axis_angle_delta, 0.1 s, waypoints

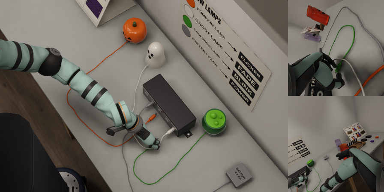R 361 -287 265, 32 85 -43, 93 -38 -5, 81, tips 13 -10 103, 18 89 104, 3 90 105. L 536 99 12, 28 24 -93, -63 77 0, 11, tips 14 -23 90, 15 -55 91, 5 -37 62. Base. Camera 465 -462 1641, 3 41 -91, 100 -10 -1

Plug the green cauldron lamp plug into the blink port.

right position: -0.1 0.0 0.0; rotation: -0.45 -0.89 0.11 0.1
left position: 0.2 -1.0 -1.3; gripper: 1.2; thumb: 0.0 0.0 0.0; index: 0.0 -0.1 0.0; middle: 0.0 0.0 -0.1
base: 0.0 0.0 0.0
